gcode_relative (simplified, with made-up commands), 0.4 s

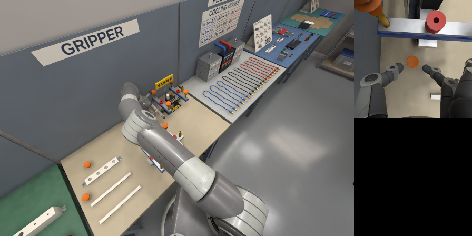R 636 472 916, 30 -23 -93, -60 -80 1, 48, tips 0 -37 176, 30 125 157, 0 35 178, -30 118 163. Base. Camera 13 169 1725, 59 10 -80, 17 -99 0

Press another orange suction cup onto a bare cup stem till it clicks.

G91 G1 X0.4 Y-0.7 Z-2.4 A0.0 B0.0 C0.0 S48.5
M100 (ring) 0.0 0.4 -0.2
